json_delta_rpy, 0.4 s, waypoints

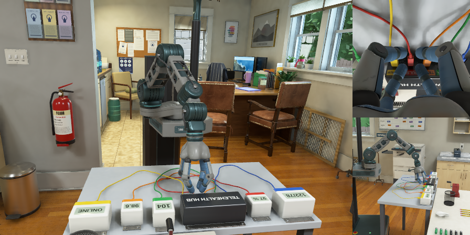R 603 -142 61, 28 -7 -96, 83 52 21, 29, tips 0 -24 158, 24 0 157, 0 24 158, -24 0 158. Base. Camera 1267 -503 509, -89 37 -26, 38 92 3

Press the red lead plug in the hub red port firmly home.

{"arm": {"position": {"x": 2.8, "y": -1.7, "z": -23.9}, "rotation": {"roll": -0.1, "pitch": 0.1, "yaw": 0.0}, "thumb": {"thumb_x": 0.0, "thumb_y": 0.1, "thumb_z": 0.0}, "index": {"index_x": 0.2, "index_y": 0.0, "index_z": 0.0}, "middle": {"middle_x": 0.0, "middle_y": 0.3, "middle_z": -0.5}, "ring": {"ring_x": -0.2, "ring_y": 0.0, "ring_z": -0.5}}, "base": {"forward": 0.2, "left": 0.0, "turn_left": 0.0}}
